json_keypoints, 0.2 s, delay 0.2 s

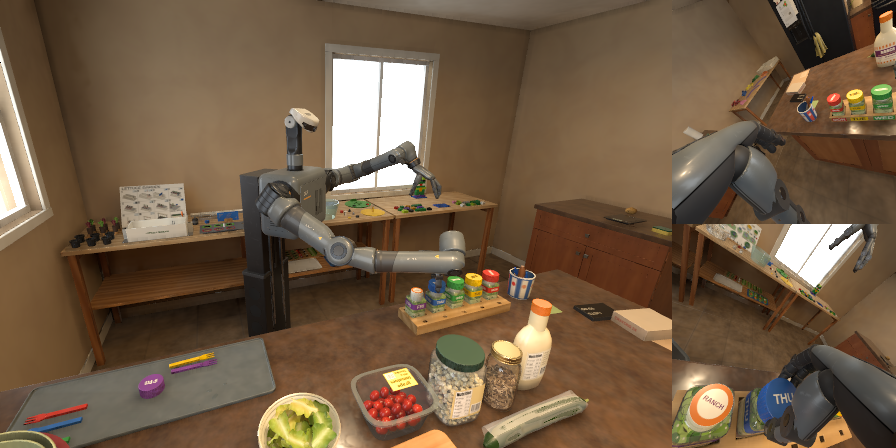R 635 -38 136, 1 1 -100, -18 98 1, 49, tips 17 12 123, 26 78 124, 6 78 124, -13 42 57. L 512 383 359, 1 -1 -100, -100 0 -1, 96, tips 17 13 122, 29 -106 123, 6 -107 125, -18 -107 121. Base. Camera 683 -1132 701, -35 88 -32, 93 38 1
{"right": {"points": [634.6, -39.4, 256.3, 641.6, -72.2, 136.0, 629.3, -3.8, 136.7], "thumb": [16.8, 11.9, 123.5], "index": [26.4, 77.9, 124.5], "middle": [5.6, 77.8, 124.0], "ring": [-13.5, 42.1, 56.6]}, "left": {"points": [511.3, 383.6, 478.7, 454.1, 382.8, 358.4, 570.1, 382.4, 359.1], "thumb": [16.9, 12.7, 122.0], "index": [29.1, -106.0, 123.5], "middle": [5.6, -106.9, 124.6], "ring": [-18.0, -107.0, 121.0]}, "base": [0.0, 0.0, 0.000]}

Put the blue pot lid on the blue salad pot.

{"right": {"points": [634.3, -38.2, 250.5, 626.1, -63.4, 130.3, 644.1, -11.9, 130.6], "thumb": [17.9, 29.1, 121.6], "index": [25.5, 69.8, 123.6], "middle": [5.6, 68.8, 122.6], "ring": [-13.3, 41.3, 57.0]}, "left": {"points": [512.4, 383.2, 478.3, 455.1, 382.4, 357.9, 571.1, 382.1, 358.6]}}
